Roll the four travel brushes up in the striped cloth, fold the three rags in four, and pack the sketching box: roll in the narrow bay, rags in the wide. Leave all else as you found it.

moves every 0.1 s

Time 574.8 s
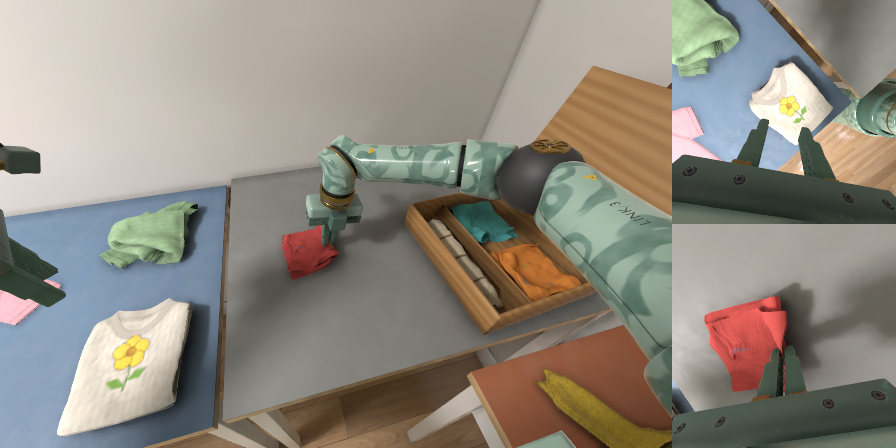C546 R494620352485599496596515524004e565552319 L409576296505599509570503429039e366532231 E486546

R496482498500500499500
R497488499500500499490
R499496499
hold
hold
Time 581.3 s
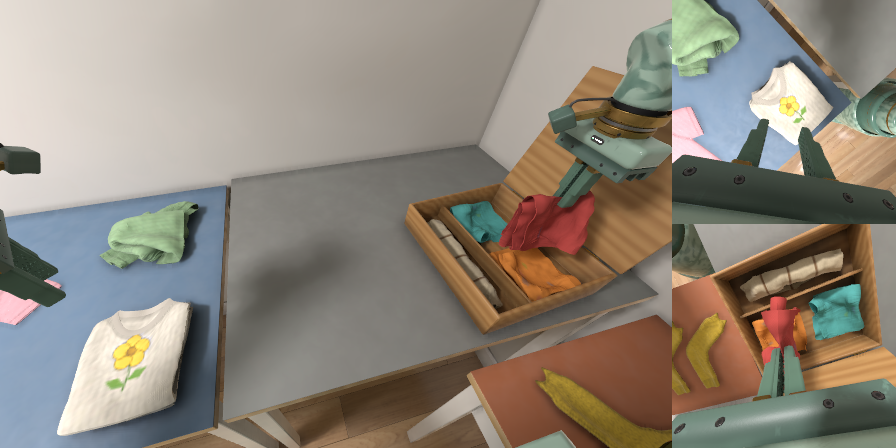C546 R596575335500600500480500598004e631534273 L409576296505599509570503429039e366532231 E486546

R518504497500494499500
R516505497500496500500
R515505497500497500500
R514506498500496500500
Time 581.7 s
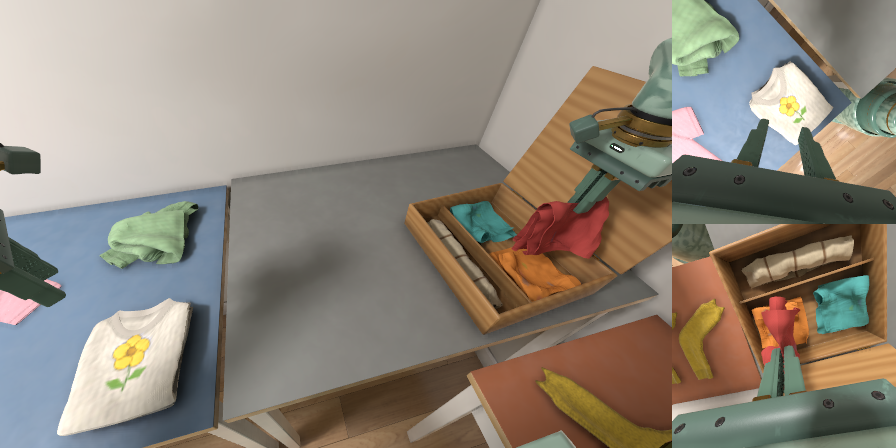C546 R603577334500600500474500597004e632538269 L409576296505599509570503429039e366532231 E486546

R511508498500496499500
R508509498500496499500
R506508498500496500500
R503505499
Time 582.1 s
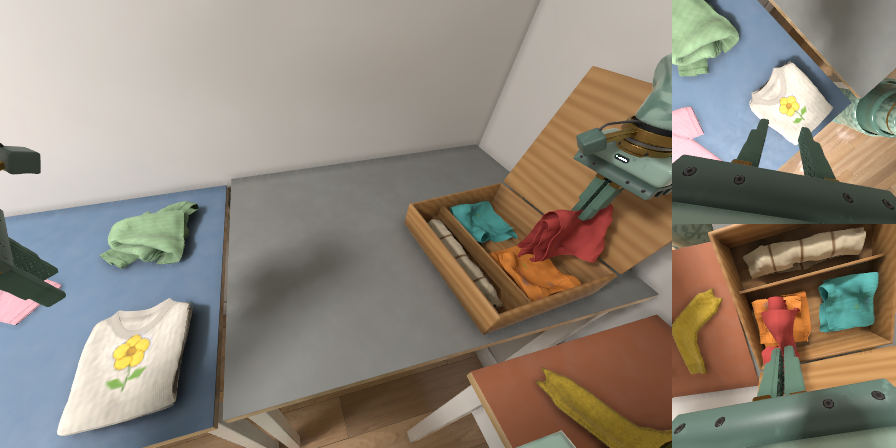C546 R606581333500600500469500595004e633540267 L409576296505599509570503429039e366532231 E486546

hold
hold
hold
hold
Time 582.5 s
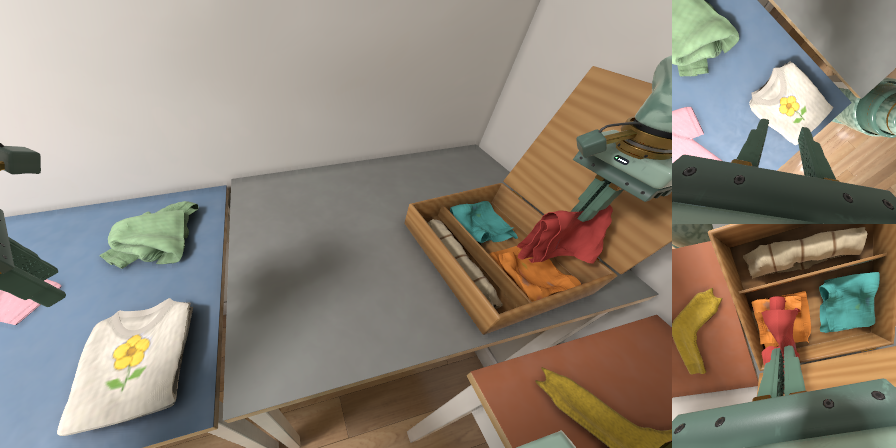C546 R606581334500600500469500595004e633540267 L409576296505599509570503429039e366532231 E486546

hold
hold
hold
hold
